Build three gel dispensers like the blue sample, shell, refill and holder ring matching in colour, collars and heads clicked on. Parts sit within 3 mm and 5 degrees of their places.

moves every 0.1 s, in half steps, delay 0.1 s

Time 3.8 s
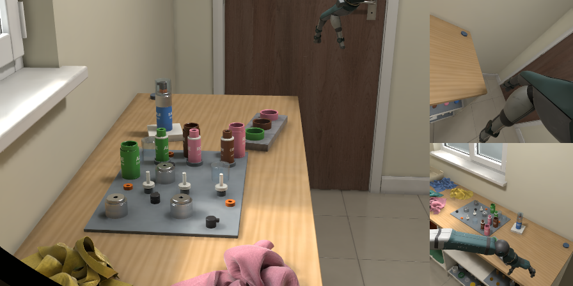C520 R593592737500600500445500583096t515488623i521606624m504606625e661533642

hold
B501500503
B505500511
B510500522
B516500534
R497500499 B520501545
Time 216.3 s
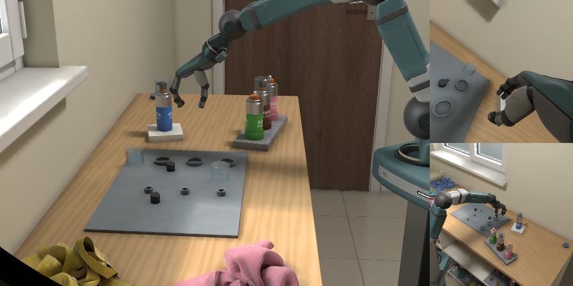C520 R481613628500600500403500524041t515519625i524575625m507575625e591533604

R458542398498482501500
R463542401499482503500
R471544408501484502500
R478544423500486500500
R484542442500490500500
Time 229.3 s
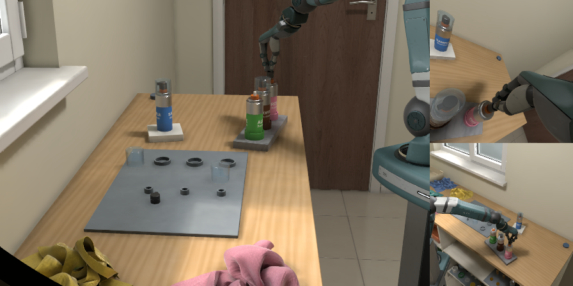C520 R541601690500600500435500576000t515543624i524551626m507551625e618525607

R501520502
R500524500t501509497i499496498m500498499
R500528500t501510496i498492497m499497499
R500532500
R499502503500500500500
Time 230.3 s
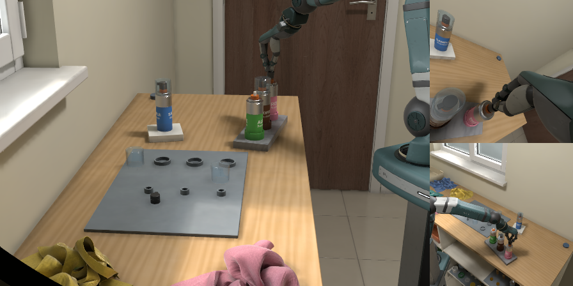C520 R540601691500600501435499576000t515542624i524549625m506550624e618525607

Ri498493497
R500504500
R500498500i498496498
R500492500i498494498
R500490504
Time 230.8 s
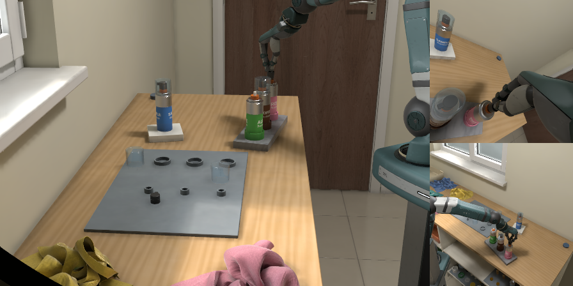C520 R541601691500600500435500576000t515543624i524549625m506550624e618525606

R500492506t501508497i499497498m500498499
Rt502509497
hold
R500500500t502510497
Rt502510497i499498499
hold
R499504498t501503499i500501500m500501500
R499508498
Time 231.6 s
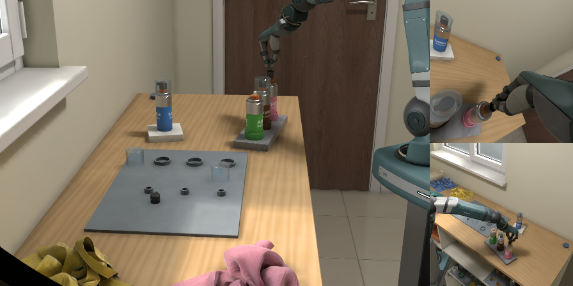C520 R541600691500600501435499576000t514542624i523548625m506550624e618525607

R499510498t501502499i501502500
R500510500
R500512500
R498516501t501506498i500500499m500498500
R500518500t502510497i499498499m500496499
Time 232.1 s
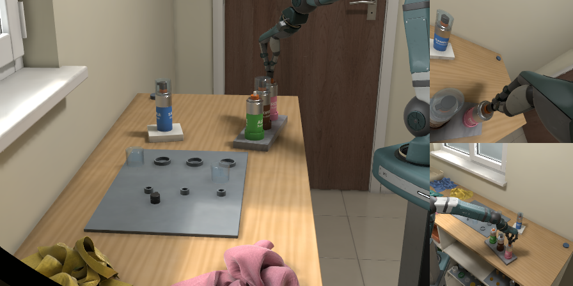C520 R540601691499600501435499576000t514541624i524548625m506551624e618525607

R500522500497500499500t501507498i499497499m500498500
R500524500
R500528500t502507498i499497499
R500526500i499499499
R500530500t502507498
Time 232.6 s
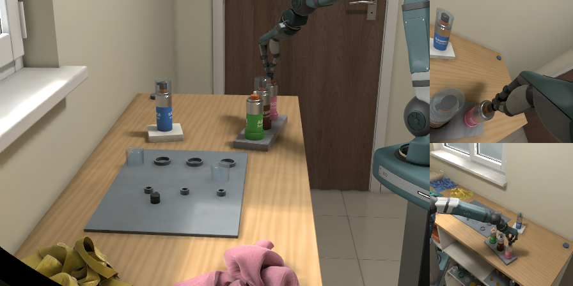C520 R540602691500600500435499576000t514543624i524548625m506551625e617525608

Rt502508498i499498499m500497499
R497502503500500500500t502509497m500497498
R499502503
R499504503500500500500
Ri499498499
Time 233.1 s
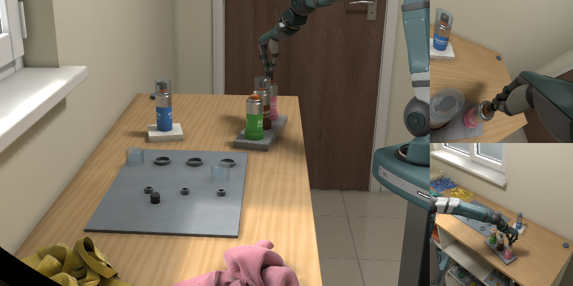C520 R540602691500600500435499576000t514543624i523548625m506551624e617525607

hold
hold
R499500498i500499500
R494488496500498500500t502505498i500501499m500500499
R486474491500496500500t501492500i502511502m500511501
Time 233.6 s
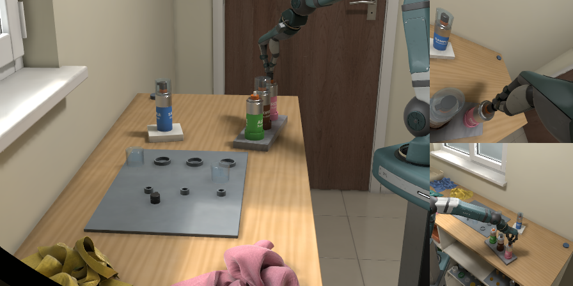C520 R540602691500600500435500576000t514543624i523548625m506551624e617525607

R464472480500490500500t501478501i502521502m500520502
R441480465500486500500t501476501i502524501m500522501
R421490451500480500500i501520499
R411496438500478500500i499512499
R408504431500478500500i499505499
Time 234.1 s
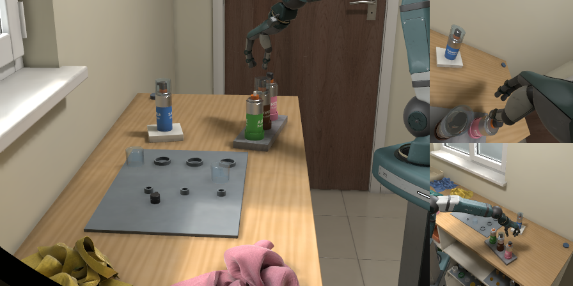C520 R527597683500600500426500568038t515520624i525572626m506574625e614526608

R409508426500478500500
R411512421500478500500
R416512417500478500500
R420514415501478502500
R423514412501478502500
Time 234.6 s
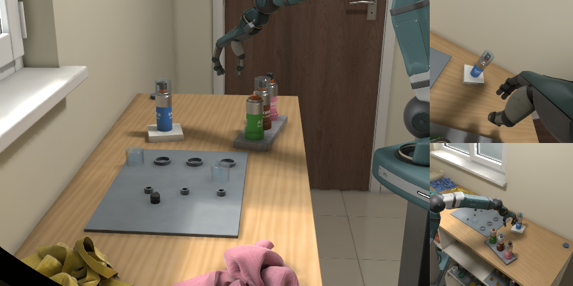C520 R506599665501600500414501551042t515518624i524575626m506575625e605528608

R426516409498478501500
R431518405498480501500
R434518403498480501500
R440518401501480502500
R443520398501478502500
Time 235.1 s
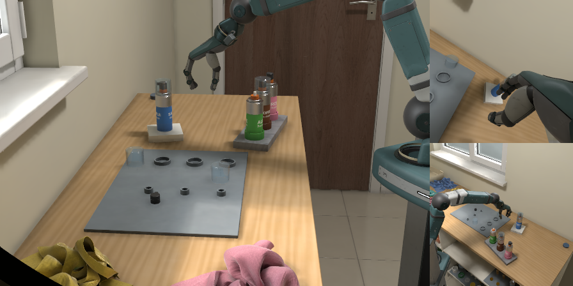C520 R488604643501600500406501535042t515518624i524575626m506575625e596531606

R447520396500480500500
R450520395498480501500
R454522393498480501500
R459522394501480502500
R462522392500480500500
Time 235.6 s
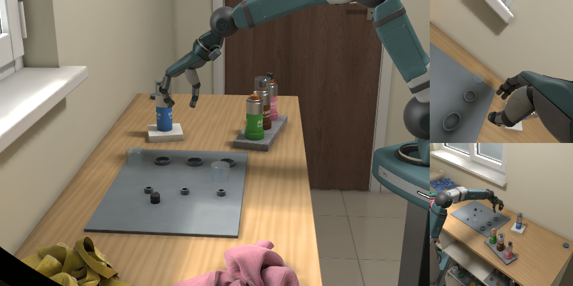C520 R476609617501600500401501517042t515518624i524575626m506575625e588534601

R468524390500480500500
R472524389498480501500
R476526389499482503500
R478526388498482501500
R482528389500482500500
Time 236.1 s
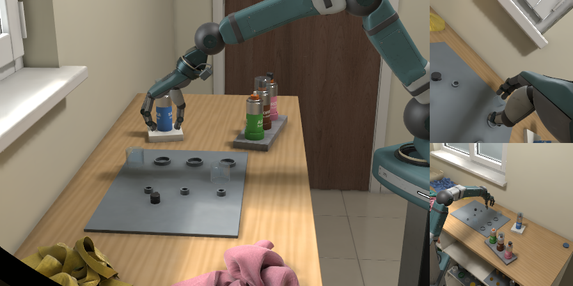C520 R468615590500600500400500500042t515518624i524575626m506575625e581538594

R487528389500480500500
R492532391500482500500
R495534394498484501500
R497534409499486503500
R499534427499488503500
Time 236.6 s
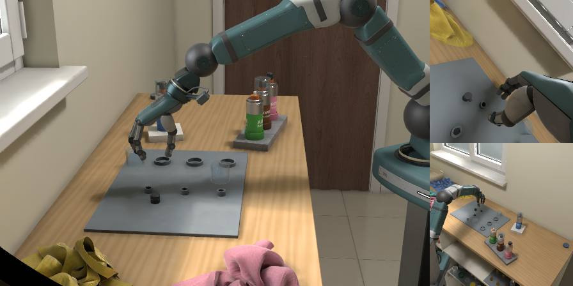C520 R465623564501600500401501484042t515518624i524575626m506575625e575543585

R501532454500492500500
R501530476
R501518491
hold
hold
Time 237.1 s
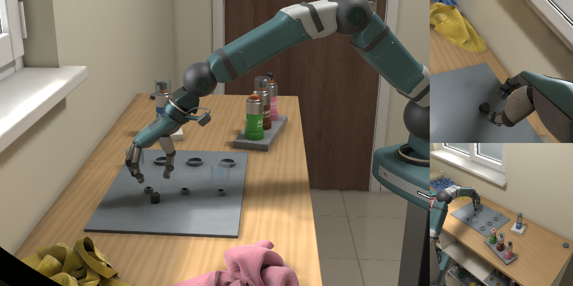C520 R465630556500600500402500479042t515518624i524575626m506575625e573545583

hold
R502514495
R503528490500498500500
R503542490
R500542496
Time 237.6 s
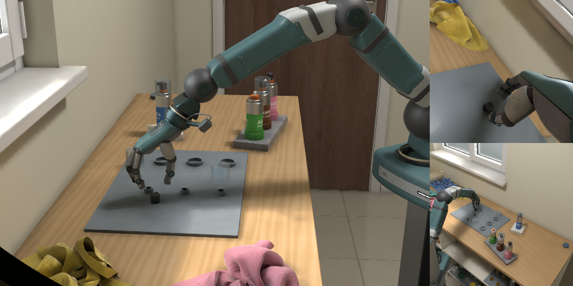C520 R466635554500600500402500478042t515518624i524575626m506575625e572547582

R501538497
R500526500
R500514500
hold
hold
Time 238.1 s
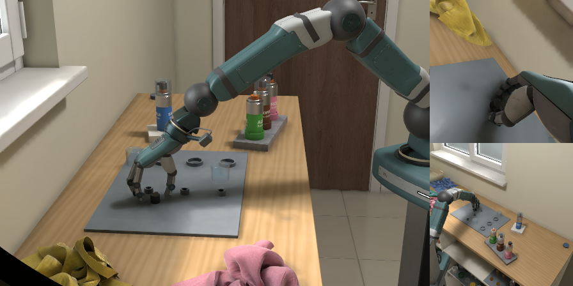C520 R466641554500600500402500478042t515518624i524575626m506575625e570548581

Rt500506500i500494500m500495500
hold
Rt500506500i500494500
Rt500505500i500494500m500495500
Rt500504500i500494500m500495500
Rt500504500i500494500
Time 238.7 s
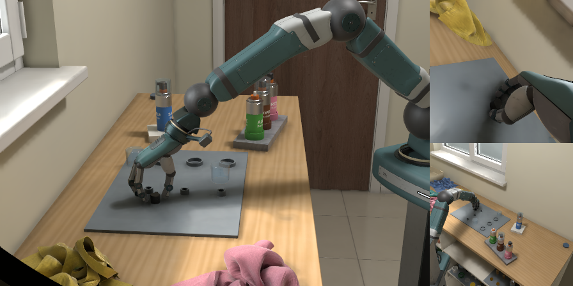C520 R466641554500600500402500478027t515526624i524567626m506569625e570548581

Rt500504500i500494500m500495500
Rt500504500i500494500m500495500
Rt500504500i500494500m500495500
Rt500499500i499499499m500495500
Rm500495500
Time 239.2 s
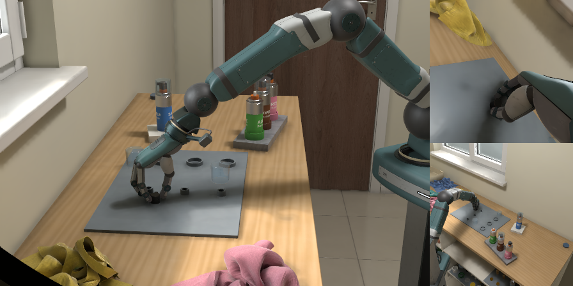C520 R466641554500600500402500478017t515529625i525560626m506561625e570548581

Rm500495500
Rt501505499i500497500m501500500
Rt501510498i500495499m500500499
R500498500i500496499
R501480504i499496499m500498499
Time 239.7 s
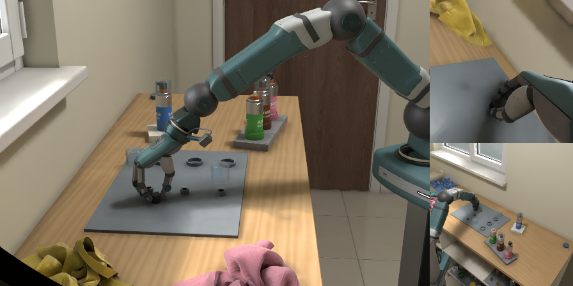C520 R466641554500600500402500478016t515529625i524560626m506560625e570548581

R503460512500502500500t501508498i499495498m500497498
R508446538500506500500m500496498
R512444564500510500500
R518444585500514500500
R524446594500516500500i499495499m500497499
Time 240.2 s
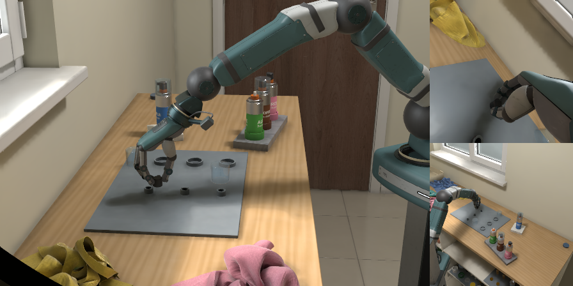C520 R468630563500600500401500483015t515529624i524560625m506559625e577542586

R529450601500518500500t501509498
R534454603500518500500t501510498i499494499
R538458603502518499500t501511497i498493498m500496498
R541458604502518499500
R544460603501518497500
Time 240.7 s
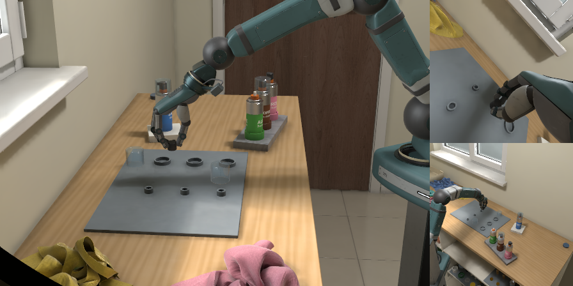C520 R476618588499600500400499498015t515530624i524560626m507559625e589533594

R548460601501518497500
R554462599500520500500
R558462598500520500500
R561464596500520500500
R564466593501520497500
